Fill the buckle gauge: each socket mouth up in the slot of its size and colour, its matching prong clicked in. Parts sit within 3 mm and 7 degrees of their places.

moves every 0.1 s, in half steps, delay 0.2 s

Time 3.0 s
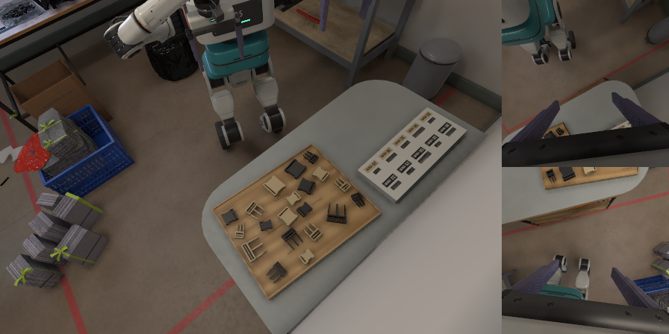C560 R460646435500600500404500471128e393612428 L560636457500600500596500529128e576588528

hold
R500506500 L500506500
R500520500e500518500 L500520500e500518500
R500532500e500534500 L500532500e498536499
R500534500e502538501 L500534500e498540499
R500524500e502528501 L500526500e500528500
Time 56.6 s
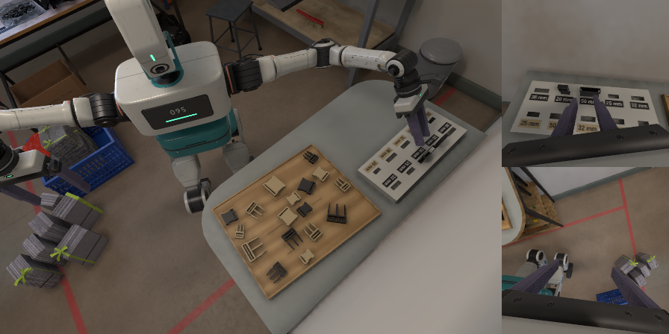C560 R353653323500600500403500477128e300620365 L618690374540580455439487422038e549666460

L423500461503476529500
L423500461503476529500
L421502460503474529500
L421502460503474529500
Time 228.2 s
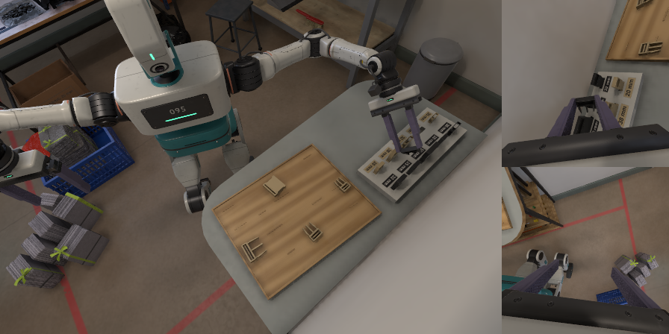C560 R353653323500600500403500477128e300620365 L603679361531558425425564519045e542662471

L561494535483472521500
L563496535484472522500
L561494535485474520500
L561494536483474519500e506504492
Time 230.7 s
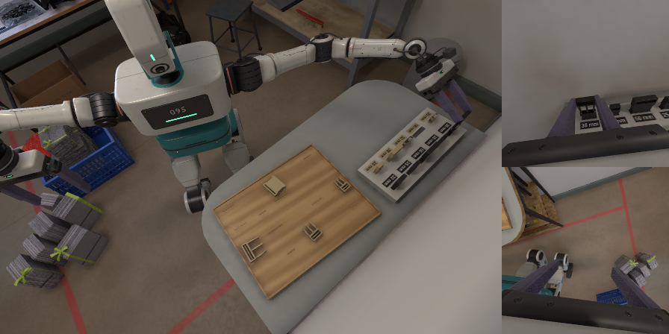C560 R353653323500600500403500477128e300620364 L653682390556549434423501436045e547663464

L500508500
hold
hold
L500500500
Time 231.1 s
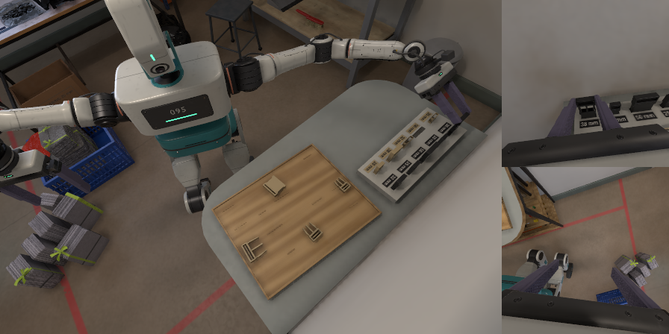C560 R353653323500600500403500477128e300620364 L653684390556549433423501436045e547663464

hold
L500502500
L500508500
L500514500
L500516500
L500516500
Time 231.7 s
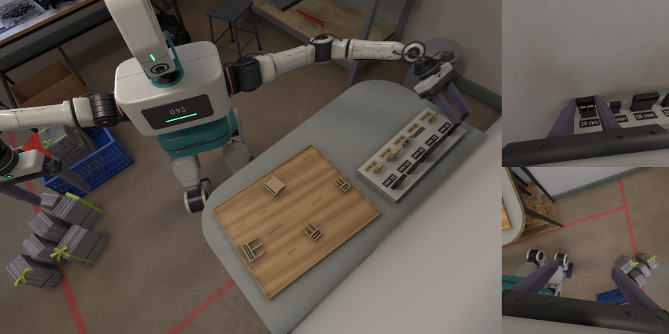C560 R353653323500600500403500477128e300620364 L653685390556549434423501436045e547663464

L500516500
L500518500
L500516500
L500514500
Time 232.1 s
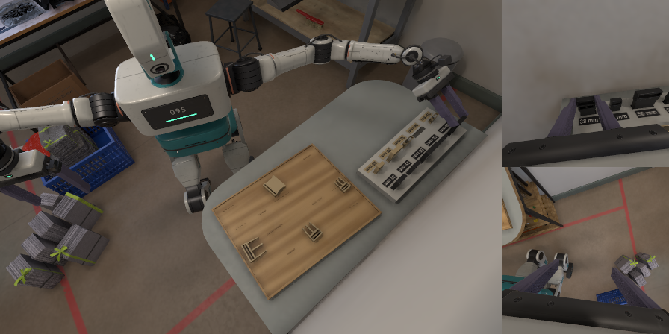C560 R353653323500600500403500477128e300620364 L653688390556549433423501436045e547664464

L500510500
L499512502
hold
L502508501
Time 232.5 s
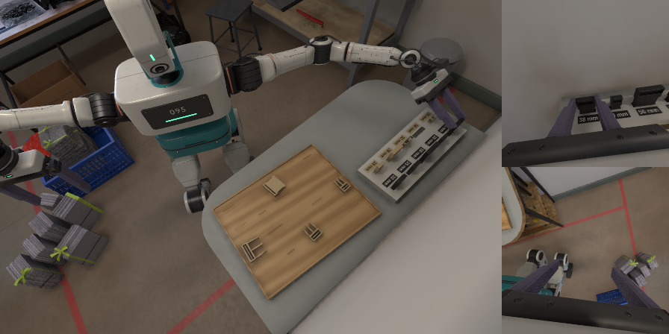C560 R353653323500600500403500477128e300620364 L653691390556549433423501436045e546665464

L502500501
L500492500
L499490502
hold
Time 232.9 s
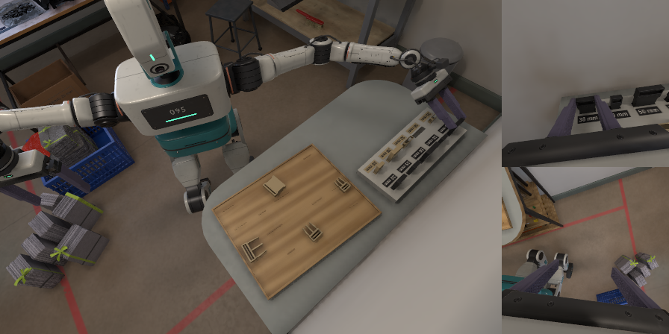C560 R353653323500600500403500477128e300620364 L653691390556549433423500436045e546665464

hold
hold
L500504500
L502508501500500500514
L502506501500500500508e499508497
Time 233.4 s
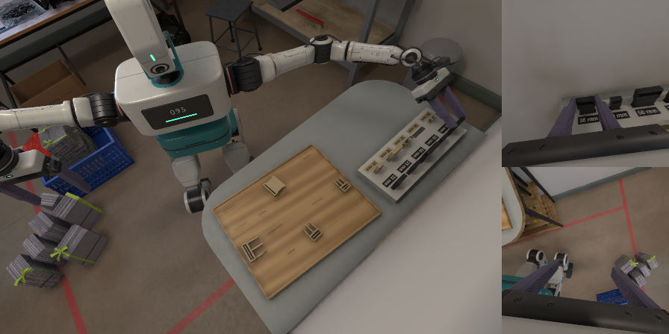C560 R353653323500600500403500477128e300620364 L653690390556549433423501436045e546664464

hold
hold
hold
hold
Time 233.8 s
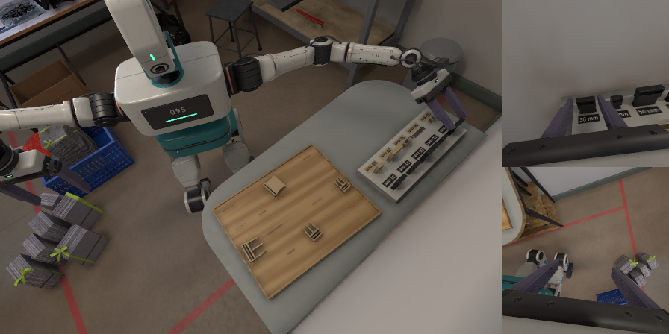C560 R353653323500600500403500477128e300620364 L654691390556549433423500436059e546665464

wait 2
L496490505
L488480508501498503500
L468478504501494509500
L450482494500488515512
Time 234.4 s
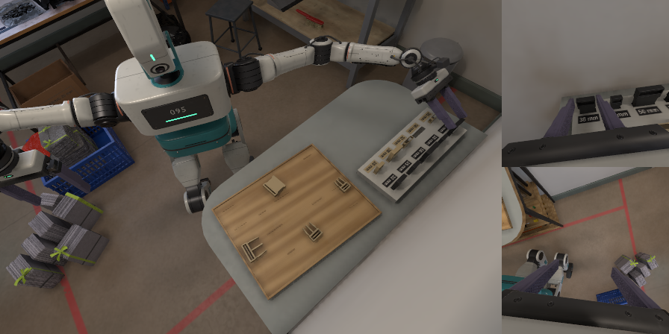C560 R353653323500600500403500477128e300620364 L653691390556549433423501436053e546665464

L429490483501484522500e479482535
L414494477501480529500e481484529
L407496474502478531500
L403500472501478533500
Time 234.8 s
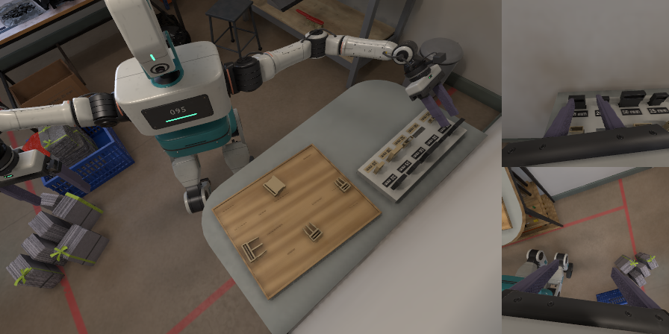C560 R353653323500600500403500477128e300620364 L643686390556556438429493430053e542662471

L403502472501478533500
L403504472501478533500e503490497
L404504470501478533500
L404504470501478533500
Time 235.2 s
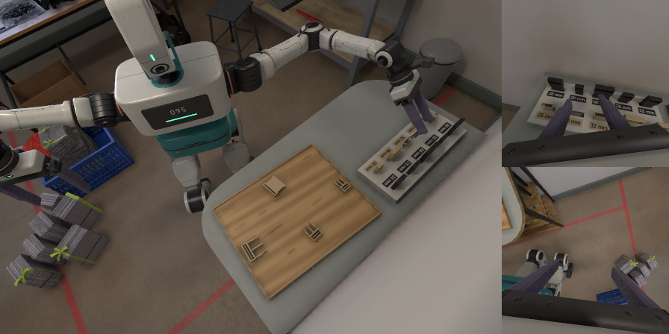C560 R353653323500600500403500477128e300620364 L622686384551569448446480419065e540657475

L401506471501478533500
L402506469501478533500e518494477
L402506469501478533500e524498469
L402506469502478536500
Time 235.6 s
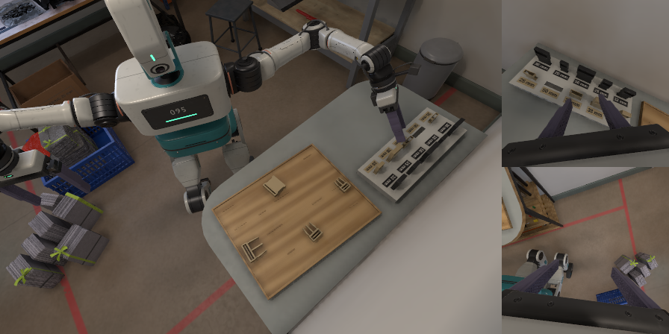C560 R353653323500600500403500477128e300620364 L601687379542580457467470411065e542654473

L401506471502480536500
L402506469501478533500
L404508470501478533500
L404506470501478533500
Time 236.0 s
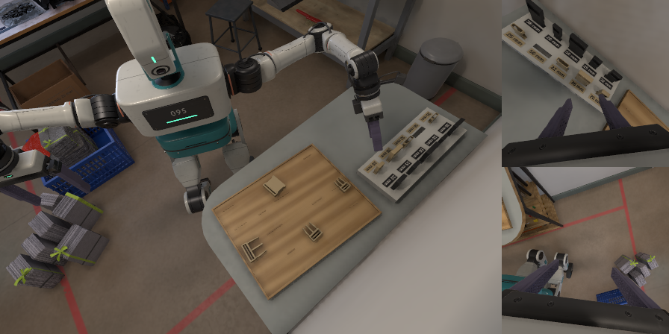C560 R353653323500600500403500477128e301620364 L580688372528589464490466407065e547653466

L404506470501478533500
L402508469501478533500
L403508472501478533500
L405508473501478533500
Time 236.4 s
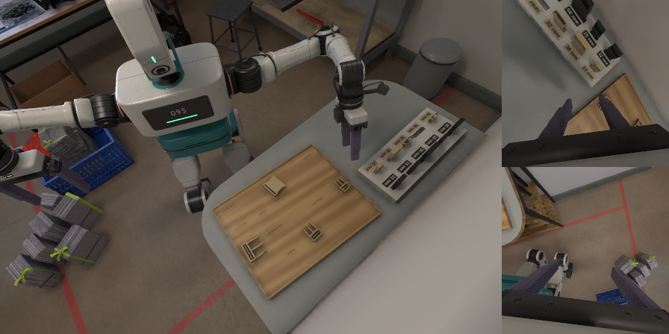C560 R353653323500600500403500477128e301620364 L561689367514594468511467406065e551651458

L404510470501478533500
L404510470501478533500
L404510470501478533500
L406510471502478531500
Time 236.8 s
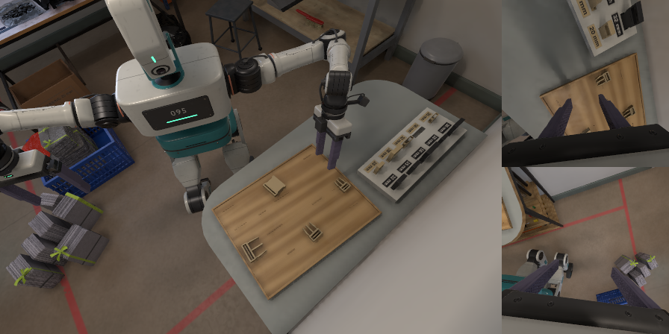C560 R353653323500600500403500477128e301620364 L538691360494595470537475411065e554651450

L405512473502478531500
L408514472499478532500
L421516477499482528500
L438514482501486522500
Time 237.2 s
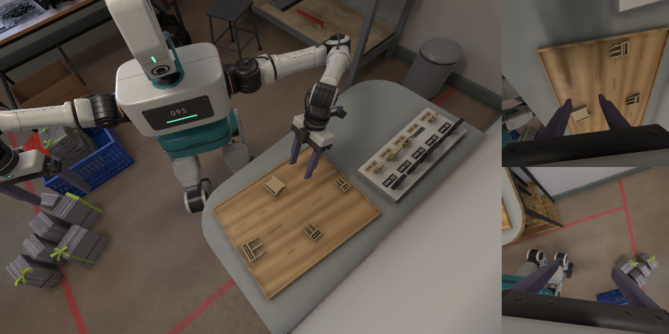C560 R353653323500600500403500477128e301620364 L517694354477592470557487419065e556650443

L456514486499488517500
L472514490499492513500
L488508497
hold
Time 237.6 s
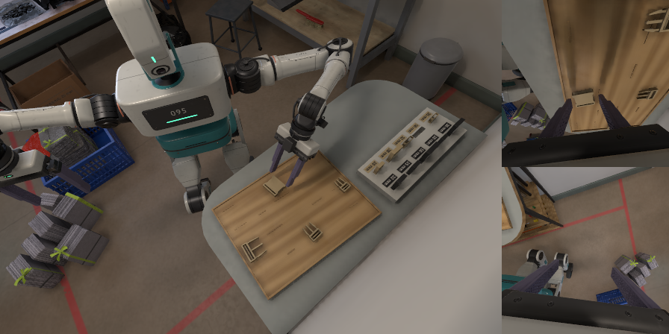C560 R353653323500600500403500477128e301620364 L502697350465588467567498426065e557651440

hold
L500510500
L498522499
L498526499
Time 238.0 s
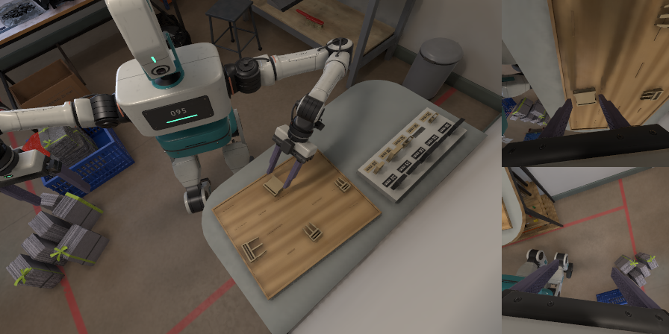C560 R353653323500600500403500477128e301620364 L501698350463587466568500427065e557651440

L500522500
L500516500
L500510500
L500504500
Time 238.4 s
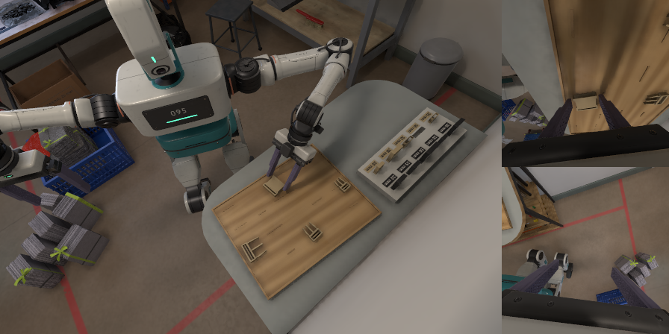C560 R353653323500600500403500477128e301620364 L500703349463587466568500427065e557651440

hold
L500500500500500500460
L500500500500500500460
L500500500500500500460
hold
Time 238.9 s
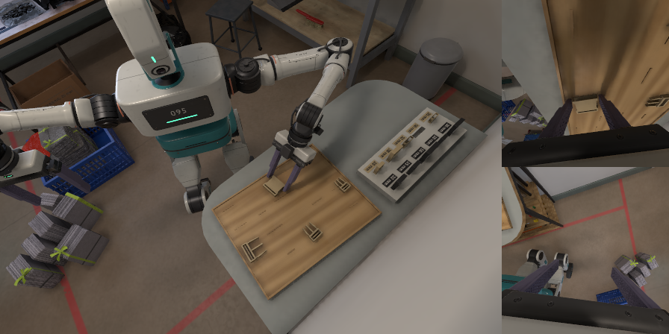C560 R353653323500600500403500477128e301620364 L500704349463587466568500427065e557651440

L500500500500500500490
L500500500500500500490
L500498500500500500490
L500492500
L500484500
L498480499
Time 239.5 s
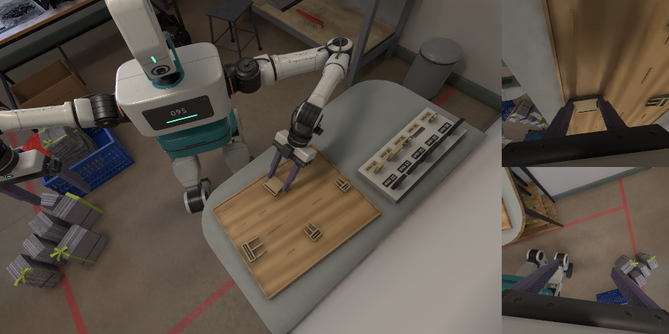C560 R353653323500600500403500477128e301620364 L500704350463587466568500427057e557651440

L500480500
L500486500
hold
hold
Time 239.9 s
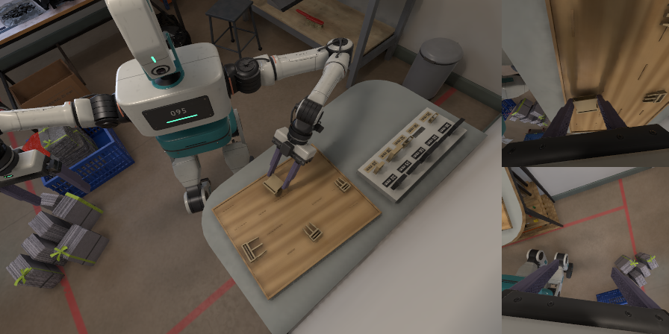C560 R353653323500600500403500477128e301620364 L500701349463587466568500427057e557651440

hold
L502494510500504496500
L507486520500508489500
L520480530498512484500
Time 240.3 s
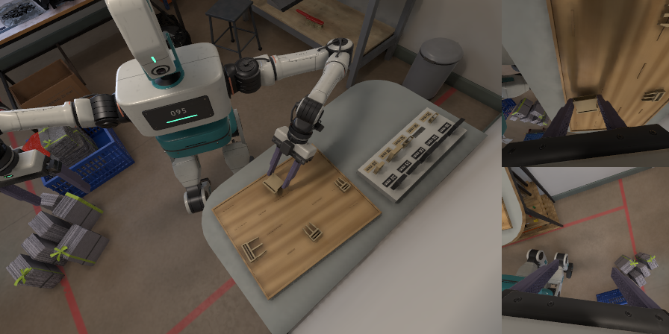C560 R353653323500600500403500477128e301620364 L500699350464587466568500427057e557651440

L537480535500514480500
L555480539499518476500
L568480540499522471500
L573482537500522470500
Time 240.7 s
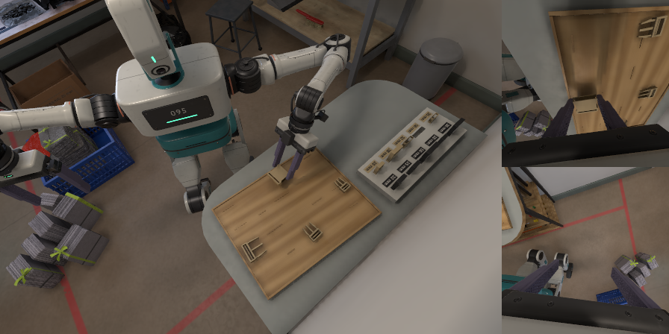C560 R353653323500600500403500477128e301620364 L506695356472591468560491421057e556650444

L576486536500522470500
L577488535500522470500
L578488535498520469500e485506535
L577488533498520469500
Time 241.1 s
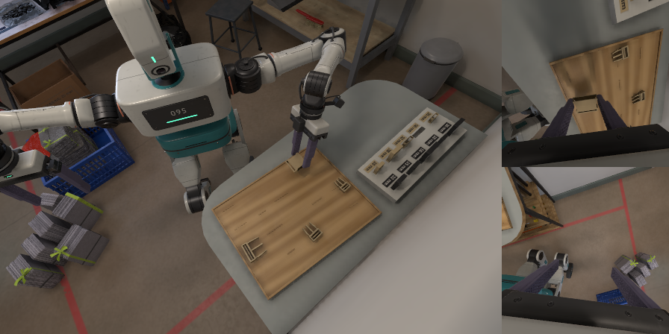C560 R353653323500600500403500477128e301620364 L520692364486594470544479413057e554649452

L578490531498522469500
L580490532500522470500
L581490530500522470500
L579492529498522469500
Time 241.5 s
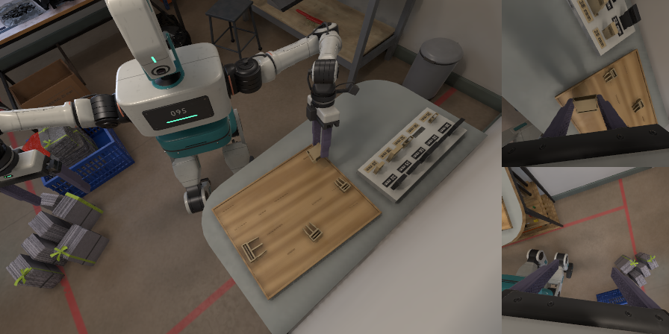C560 R353653323500600500403500477128e301620364 L537689371503595470524470408057e550650461

L579492529498520469500e472510545
L580492527498520469500
L580492525498522469500
L580494527500522470500
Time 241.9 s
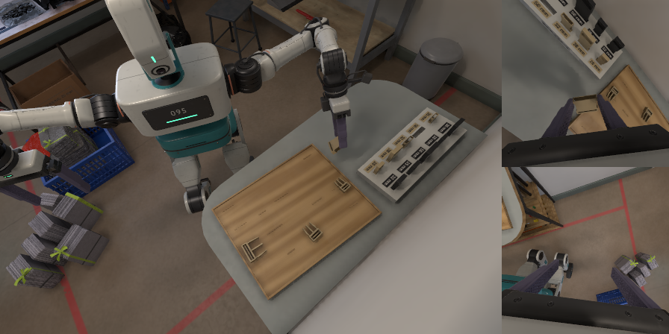C560 R353653323500600500403500477128e301620364 L557687378521592466498466406057e544651470

L580494527498522469500
L582494526498522469500e466518534
L583494524498522469500
L582496522498522469500
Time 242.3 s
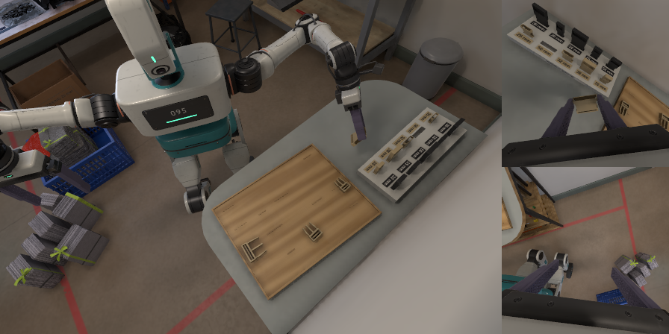C560 R353653323500600500403500477128e301620364 L575686384535585460474468409057e537652479

L581496524498522469500
L581498524498520469500
L582500522498520469500e482524512
L583500520498522469500e490526504
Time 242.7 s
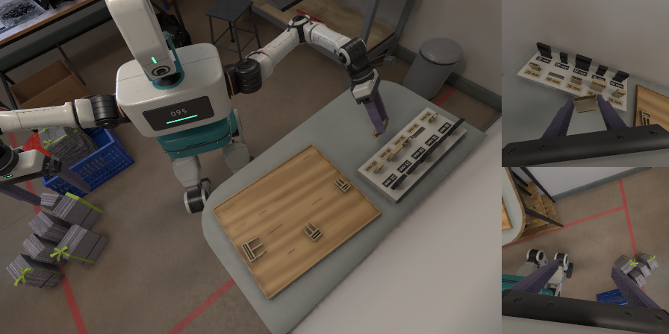C560 R353653323500600500403500477128e301621364 L593685388546575452453475416057e530656485

L582502517498522469500e493526501
L581506515498522469500e500526496
L580508510498520469500e507528490
L570510504498518473500e513526486
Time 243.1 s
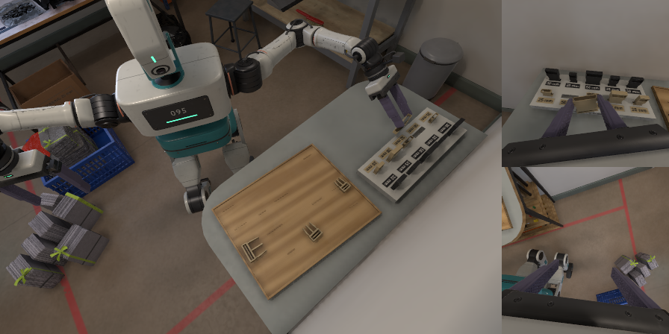C560 R353653323500600500403500477128e301620364 L609685392552564444437485424057e528661486

L555512497500514480500e516522483
L537512494500510485500e513518486
L521512491500508489500e506512492
L509508495
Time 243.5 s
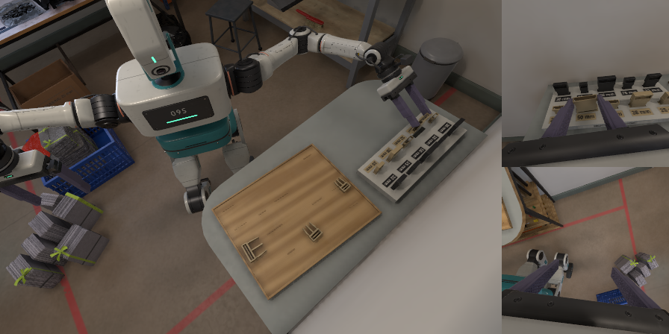C560 R353653323500600500403500477128e301621364 L626688393556552435425498434057e530666483

hold
L500500500500500500500
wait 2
L498504499
L498508499
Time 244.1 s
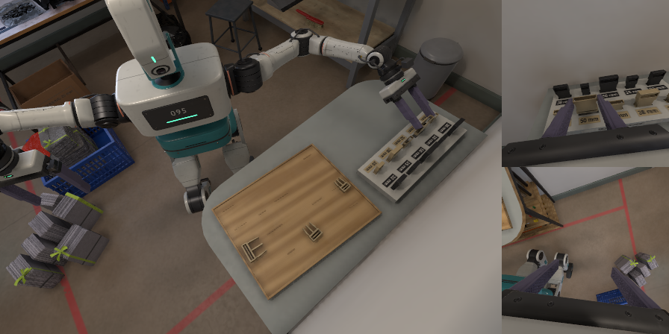C560 R353653323500600500403500477128e301620364 L627689392556550434423501436057e531668482

L498510499
L500508500
L500508500
L500510500
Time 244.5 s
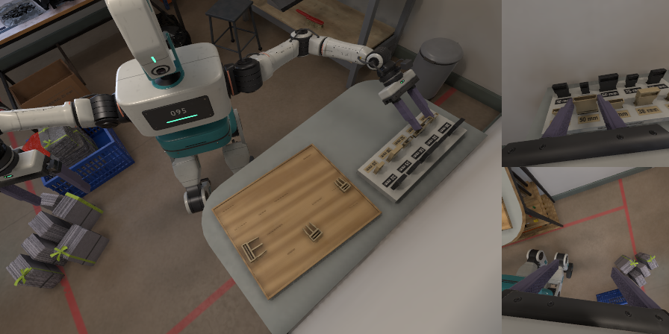C560 R353653323500600500403500477128e301620364 L627691392556550434423501436057e531668482

L500512500
L500514500
L500512500
L500510500
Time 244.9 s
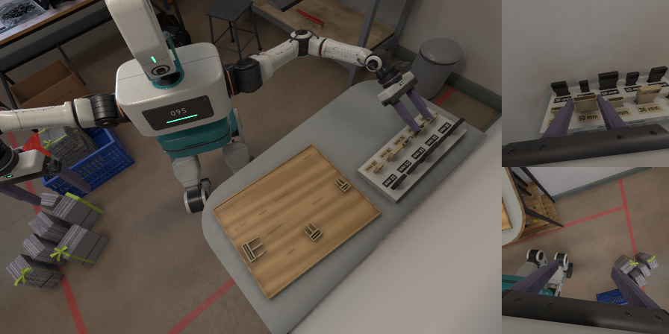C560 R353653323500600500403500477128e301620364 L627693392556550434423501436057e530669482

L500508500
hold
hold
hold
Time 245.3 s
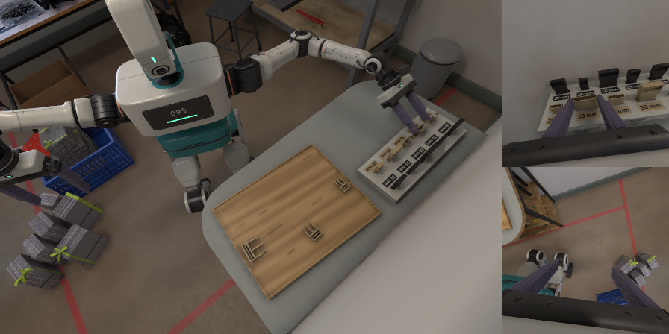C560 R353653323500600500403500477128e301620364 L627695392556550434423501436057e530669482

L500500500501500498514
L500500500501500498508
hold
hold
hold
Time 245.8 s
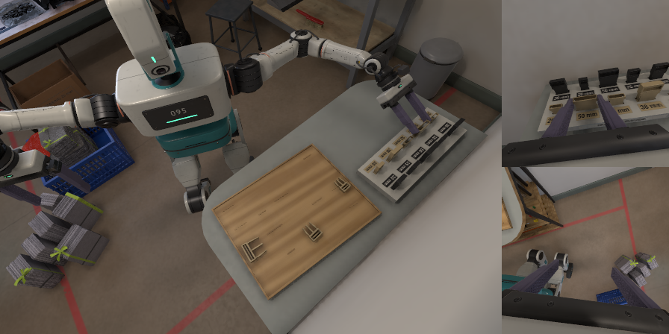C560 R353653323500600500403500477128e301620364 L627695392556550434423502436057e530669482

hold
hold
hold
L496490505
L488480508
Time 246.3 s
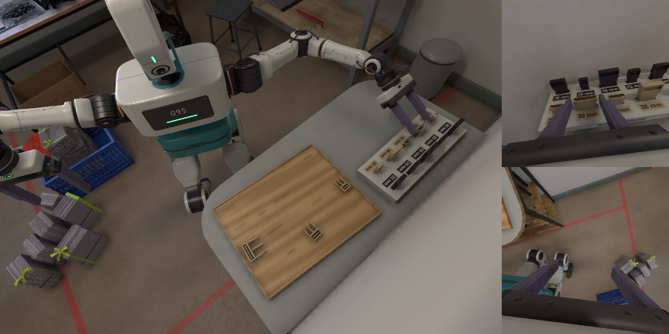C560 R353653323500600500403500477128e301620364 L627695392556550434423502436065e530669482

L470476498504504500500
L455476483512512498500e494486508
L433484463519518497500e500480504
L417492445523522497500e506476500
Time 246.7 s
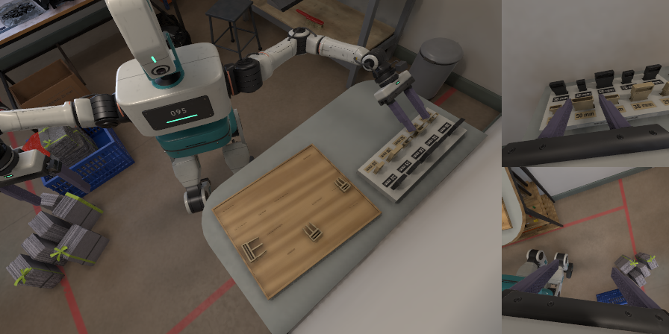C560 R353653323500600500403500477128e301620364 L623691392555551434422504438065e529668484

L409496438526526496500e513472495
L407496437525526498500e520470489
L407498437525526498500e528470479
L407500437525526498500e533474473
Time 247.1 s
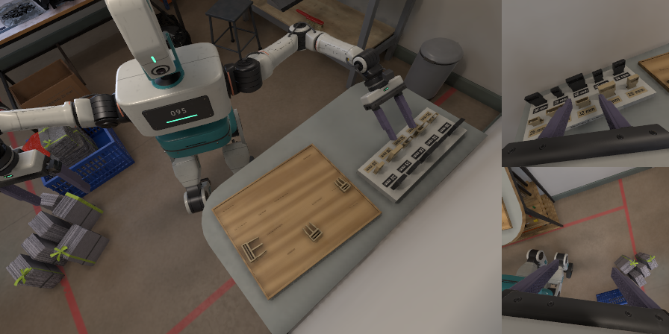C560 R353653323500600500403500477128e301620364 L605689381545561435413516454065e530663484

L407502437526526496500e539474464
L408502435526526496500e546474452
L410502436525526498500e553478442
L409502438525526498500e555484428
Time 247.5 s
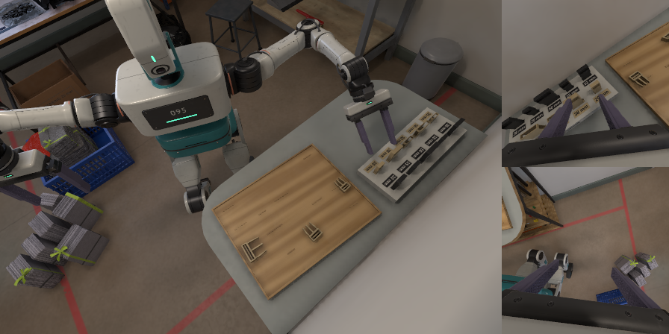C560 R353653323500600500403500477128e301620364 L584689367536572441407526476065e537656479

L409504438525526498500e557490416
L412500437525524498500
L409504438526524496500
L409504438526524496500
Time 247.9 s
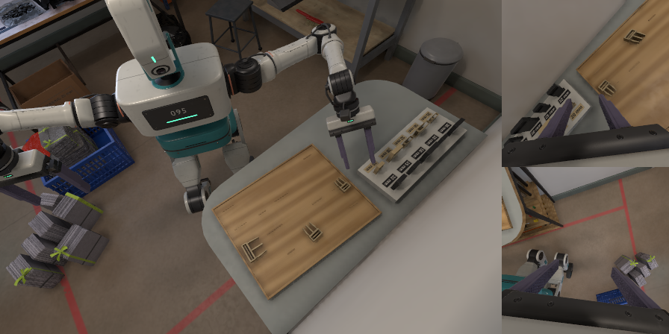C560 R353653323500600500403500477128e301620364 L564690353527582449405531499065e548653463

L411504438525524498500
L412504437525526498500
L412504437523526497500
L411506438523524497500e490486363
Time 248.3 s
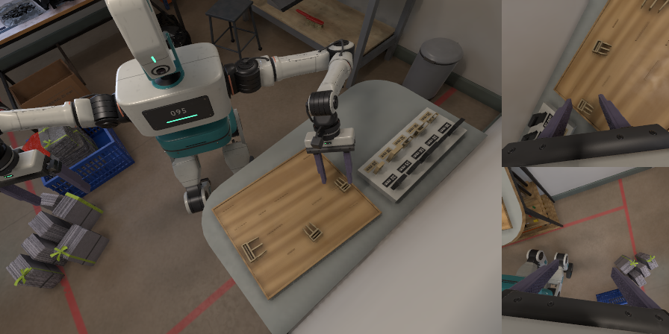C560 R353653323500600500403500477128e301620364 L545690340522590462408532523065e558650436

L411506438523524497500
L414504437524524495500
L413506439525524498500
L411506438523524497500
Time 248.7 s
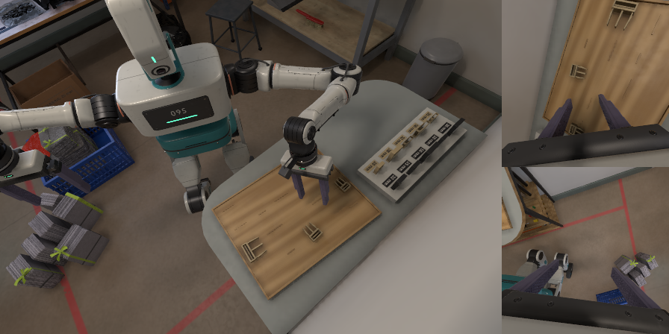C560 R353653323500600500403500477128e301620364 L525692327519595475415528545065e556648406

L411508438523526497500e432468393
L413508439523526497500e421448404
L415506440521524496500e410454410
L413508439521524496500e399466416
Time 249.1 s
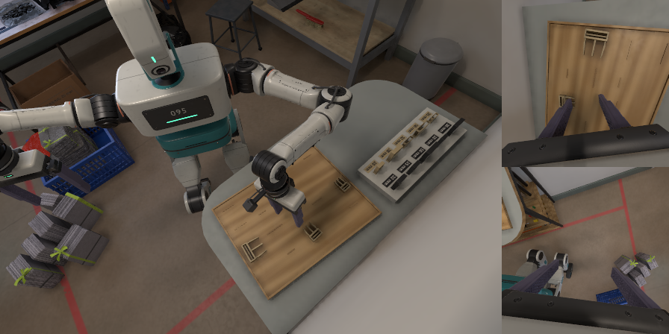C560 R353653323500600500403500477128e301620364 L506693313518598491426520565065e543644379

L413512439523524497500e386478421
L417512439521524496500e376496428
L429514448517520496500
L443516461513516499500
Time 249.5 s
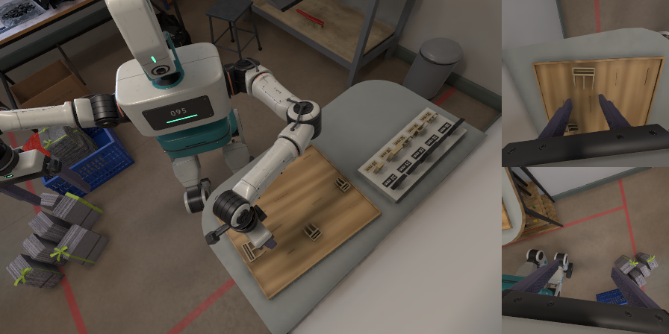C560 R353653323500600500403500477128e301620364 L487695300521598505440509579065e520636360

L460514472509512499500
L475514481507510499500
L489510489
hold
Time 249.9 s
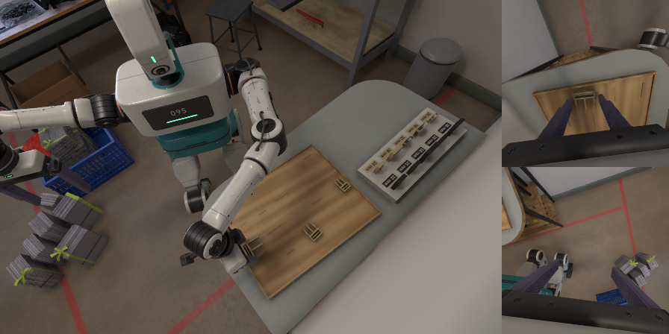C560 R353653323500600500403500477128e301620364 L476697293523596513448501585065e497638350

hold
hold
L503510499
L504520500
